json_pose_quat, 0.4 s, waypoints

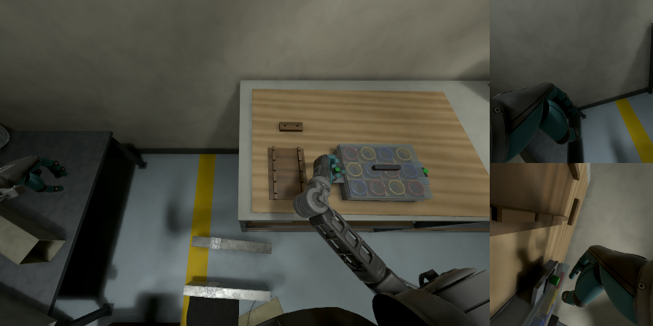R 342 -415 99, -8 -94 -32, 100 -9 -1, 16, tips 15 25 124, 15 69 126, 6 43 68, -10 41 61. L 546 420 200, 0 0 -100, -100 1 0, 27, tips 15 -26 124, 23 -68 125, 6 -68 125, -10 -40 66. Base. Camera 216 -20 697, 38 -14 -91, -34 -94 0
{"right": {"position": [0.342, -0.415, 0.099], "rotation": [0.390, 0.597, 0.552, -0.431], "gripper": 0.016, "thumb": [0.015, 0.025, 0.124], "index": [0.015, 0.069, 0.126], "middle": [0.006, 0.043, 0.068], "ring": [-0.010, 0.041, 0.061]}, "left": {"position": [0.546, 0.420, 0.200], "rotation": [0.001, 0.704, -0.710, -0.001], "gripper": 0.027, "thumb": [0.015, -0.026, 0.124], "index": [0.023, -0.068, 0.125], "middle": [0.006, -0.068, 0.125], "ring": [-0.010, -0.040, 0.066]}, "base": [0.000, 0.000, 0.000]}

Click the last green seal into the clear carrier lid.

{"right": {"position": [0.344, -0.416, 0.101], "rotation": [0.348, 0.614, 0.595, -0.385], "middle": [0.006, 0.042, 0.072], "ring": [-0.010, 0.040, 0.066]}, "left": {"rotation": [-0.004, 0.704, -0.710, -0.003], "thumb": [0.015, -0.025, 0.124]}}
